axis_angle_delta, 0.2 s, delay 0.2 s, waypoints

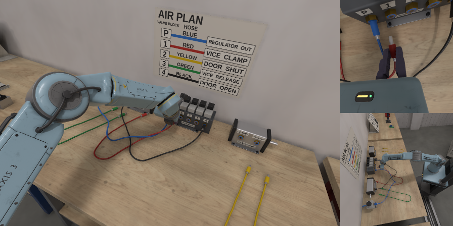R 759 241 77, 48 16 -86, 41 -91 6, 13. Base. Camera 326 -166 571, 56 57 -60, 76 -65 8

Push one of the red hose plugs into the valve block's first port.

position: 1.3 -0.4 -1.9; rotation: 0.19 0.00 0.98 1.4; gripper: 0.0
base: 0.0 0.0 0.0
